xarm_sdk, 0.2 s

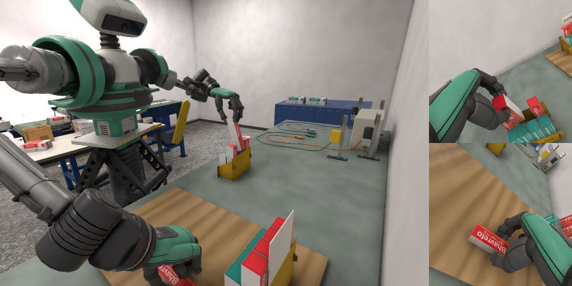R 434 -452 32, 1 0 -100, 41 91 1, 28, tips 15 25 124, 24 68 125, 6 68 125, -10 40 66, -22 39 59. L 446 32 204, 28 -25 -93, -88 31 -35, 23, tips 15 -27 124, 23 -65 125, 6 -65 125, -10 -43 56, -22 -42 51. Base. Camera 590 -684 376, -27 90 -33, 96 27 -5
right.set_servo_cartesian([433.8, -451.9, 31.7, 179.7, 0.4, 155.5])
right.set_gripper_position(249)
right.move_thumb(14.8, 25.3, 124.2)
right.move_index(23.6, 68.4, 125.3)
right.move_middle(6.3, 68.4, 125.4)
right.move_ring(-10.0, 40.5, 66.2)
right.move_little(-21.8, 39.2, 59.3)
left.set_servo_cartesian([445.5, 32.2, 204.2, -159.5, -7.7, -112.2])
left.set_gripper_position(205)
left.move_thumb(15.1, -27.1, 123.8)
left.move_index(23.2, -65.2, 125.4)
left.move_middle(6.2, -65.4, 125.1)
left.move_ring(-10.0, -43.1, 55.8)
left.move_little(-21.9, -42.3, 50.9)
base.move(0.0, 0.0, 0.0)

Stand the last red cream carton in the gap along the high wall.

right.set_servo_cartesian([434.0, -452.1, 31.8, 179.7, 0.5, 155.5])
right.set_gripper_position(224)
right.move_thumb(15.3, 27.5, 123.7)
right.move_index(23.6, 66.2, 125.3)
right.move_middle(6.3, 66.1, 124.9)
right.move_ring(-10.0, 40.6, 65.7)
right.move_little(-21.6, 39.2, 59.4)
left.set_servo_cartesian([444.7, 32.4, 197.8, -159.4, -7.9, -112.3])
left.set_gripper_position(76)
left.move_thumb(16.0, -37.2, 121.2)
left.move_index(23.1, -60.8, 124.0)
left.move_middle(6.4, -60.6, 123.8)
left.move_ring(-10.4, -42.7, 55.7)
left.move_little(-21.3, -41.4, 51.5)
